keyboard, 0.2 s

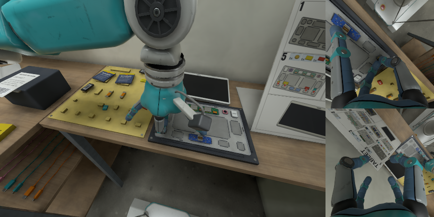R 259 -123 234, 27 96 4, -94 26 23, 60, tips 0 -37 123, 36 0 123, 0 36 123, -36 0 123. L 2 231 170, 0 100 0, -23 0 -97, 0, tips 0 6 123, 88 0 115, 0 -7 123, -86 0 117. Base. Head 13 46. Camera 259, 0 72 70, 100 0 0

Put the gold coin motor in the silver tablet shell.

R> x1 L> d1 f1
